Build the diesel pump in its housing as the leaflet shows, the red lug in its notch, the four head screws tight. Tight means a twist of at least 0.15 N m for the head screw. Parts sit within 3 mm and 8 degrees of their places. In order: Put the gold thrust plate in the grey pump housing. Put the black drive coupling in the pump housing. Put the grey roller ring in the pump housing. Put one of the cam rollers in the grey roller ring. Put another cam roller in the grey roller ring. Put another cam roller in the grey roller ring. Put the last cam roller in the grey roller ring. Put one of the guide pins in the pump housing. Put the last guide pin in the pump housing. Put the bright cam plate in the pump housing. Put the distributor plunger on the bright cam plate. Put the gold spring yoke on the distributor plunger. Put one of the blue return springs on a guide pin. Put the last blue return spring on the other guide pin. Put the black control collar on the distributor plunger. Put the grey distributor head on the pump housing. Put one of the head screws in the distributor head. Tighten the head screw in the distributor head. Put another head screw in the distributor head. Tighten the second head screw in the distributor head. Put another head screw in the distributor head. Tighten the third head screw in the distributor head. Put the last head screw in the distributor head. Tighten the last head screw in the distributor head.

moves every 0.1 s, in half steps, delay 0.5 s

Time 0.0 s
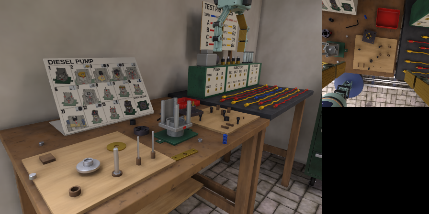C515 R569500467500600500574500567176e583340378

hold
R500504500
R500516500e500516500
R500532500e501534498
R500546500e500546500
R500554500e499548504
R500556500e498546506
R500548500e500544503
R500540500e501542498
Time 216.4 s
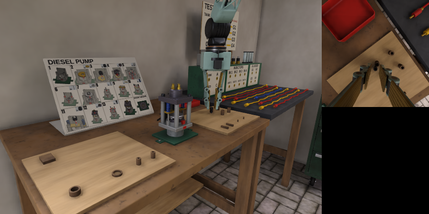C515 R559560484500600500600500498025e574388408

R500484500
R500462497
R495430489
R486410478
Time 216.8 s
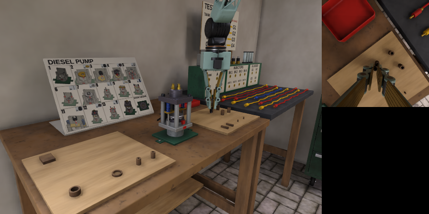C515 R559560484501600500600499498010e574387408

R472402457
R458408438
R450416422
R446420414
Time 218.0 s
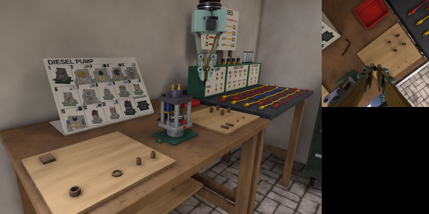C515 R542522457501600502600499498010e572363369

R433510398
R439534404
R455558433
R473568459
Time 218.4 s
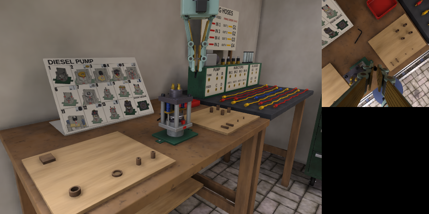C515 R528511436502600502600498498010e571356350

R488562482
R497542493
R500518500
R499506502
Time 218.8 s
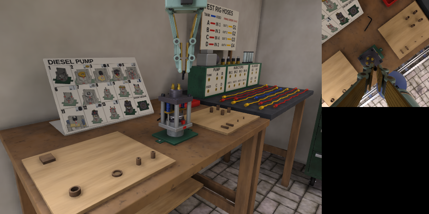C515 R514513415502600502600498498010e568354339

R500500500
hold
hold
R497502500
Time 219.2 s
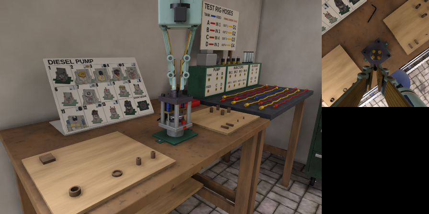C515 R511524409501600500600499498010e562356344

R496502499
R497504500
R500506500
R500508500
R500508500
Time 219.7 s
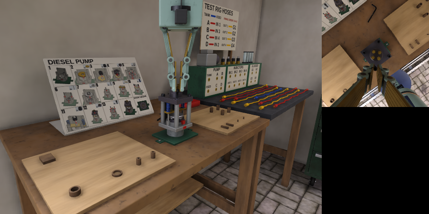C515 R511525409500600500600500498010e562356345

R500508500502500501500
R500510500
R501508498
R502508501
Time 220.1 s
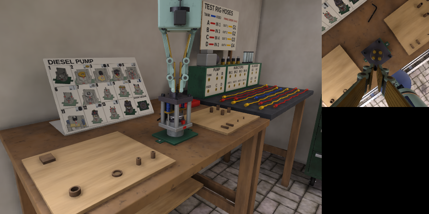C515 R510526409501600500600499498010e561357345

R502508501
R500510500500500500514
R500506500500500500508
hold
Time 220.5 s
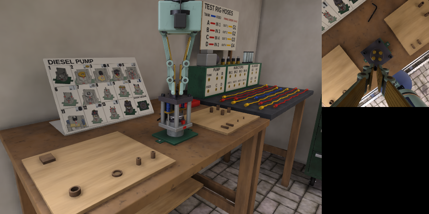C515 R510528409500600500600500498010e560357346

R500500500
hold
R502504501
R502508504
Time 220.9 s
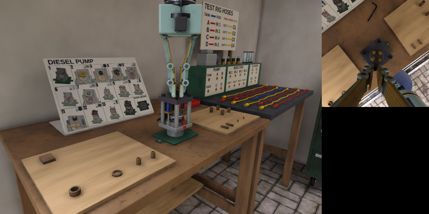C515 R511530409500600500600500498012e560357347

R501510506
R500506503
hold
R500500500
